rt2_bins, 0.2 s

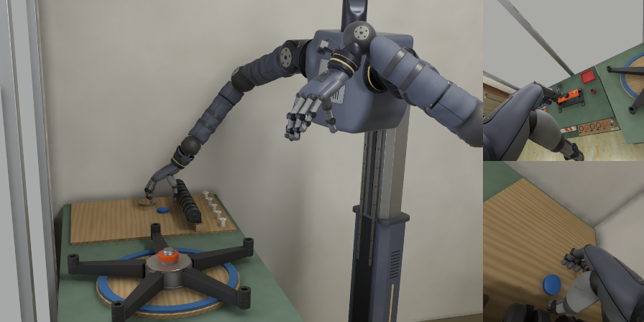R 386 -598 61, 0 0 -100, 90 -44 0, 69, tips 15 5 125, 21 88 126, 4 89 126, -13 89 121, -28 90 109. L 440 329 509, 0 0 -100, -100 0 0, 96, tips 15 12 123, 21 -106 124, 4 -106 125, -13 -107 122, -28 -104 102. Base. Camera 1241 1353 796, -50 -82 -27, -86 52 2

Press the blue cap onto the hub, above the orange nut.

0 128 128 128 128 128 128 74 128 128 128 128 128 128 128 128 128 128 128 128 128 128 128 128 128 128 128 128 128 0 128 128 128 128 128 128 128 128 128 128 128 128 128 128 128 128 128 128
